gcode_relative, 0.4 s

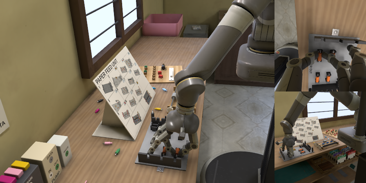R 326 523 33, 12 3 -99, 98 15 12, 8, tips 0 -18 176, 30 94 177, 0 14 178, -30 95 177. Base. Camera 146 1275 686, 35 -81 -46, -93 -37 -6

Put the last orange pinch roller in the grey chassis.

G91 G1 X0.0 Y0.0 Z0.0 A0.0 B0.0 C0.0 S9.2
M100 (thumb) 0.0 -10.9 3.6
M100 (middle) 0.0 15.2 5.9
